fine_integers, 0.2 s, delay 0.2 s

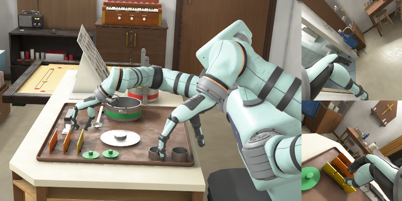R 660 -104 79, 12 0 -99, 99 0 12, 16, tips 13 25 104, 20 54 105, 5 54 106. L 386 430 267, 0 0 -100, -87 -50 0, 81, tips 13 10 103, 18 -89 104, 3 -90 105. Base. Camera 480 1230 640, -3 -94 -33, -100 2 5
66011,-10375,7931,21609,21573,1347,1642,1254,2482,10427,1990,5393,10547,527,5374,10553,38631,43013,26721,-27186,15672,-1,8060,1269,1036,10330,1781,-8906,10425,344,-8956,10524,0,0,0

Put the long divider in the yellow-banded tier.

65910,-10460,7372,21615,21579,1337,1631,1296,2416,10456,1989,5432,10556,525,5379,10550,38623,43007,26736,-27190,15671,-3,8060,1269,1036,10330,1781,-8906,10425,344,-8956,10524,1,1,0
